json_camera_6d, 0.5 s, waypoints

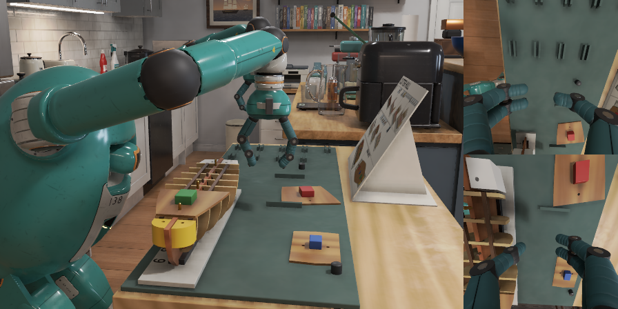R 75 10 1064, 0 97 23, 100 1 -4, 47, tips 0 -33 146, 12 31 147, -12 31 147. L 78 -122 1482, 0 97 22, 99 3 -16, 35, tips 0 27 129, 12 -26 131, -12 -25 131. Base. Camera 384, 0 -97 -23
{"right": {"position": [0.075, 0.010, 1.064], "rotation": [0.041, -0.229, 0.973, 0.999, 0.014, -0.039], "gripper": 0.047, "thumb": [0.000, -0.033, 0.146], "index": [0.012, 0.031, 0.147], "middle": [-0.012, 0.031, 0.147]}, "left": {"position": [0.078, -0.122, 1.482], "rotation": [0.162, -0.220, 0.962, 0.987, 0.034, -0.159], "gripper": 0.035, "thumb": [0.000, 0.027, 0.129], "index": [0.012, -0.026, 0.131], "middle": [-0.012, -0.025, 0.131]}, "base": [0.000, 0.000, 0.000]}

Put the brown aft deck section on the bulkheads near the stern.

{"right": {"position": [0.176, 0.050, 1.200], "rotation": [-0.035, -0.231, 0.972, 0.999, -0.009, 0.034], "gripper": 0.048, "thumb": [0.000, -0.034, 0.146], "index": [0.012, 0.033, 0.147], "middle": [-0.012, 0.033, 0.147]}, "left": {"position": [0.078, -0.122, 1.482], "rotation": [0.163, -0.219, 0.962, 0.987, 0.035, -0.159], "gripper": 0.035, "thumb": [0.000, 0.027, 0.130], "index": [0.012, -0.025, 0.131], "middle": [-0.012, -0.025, 0.131]}, "base": [0.000, 0.000, 0.000]}
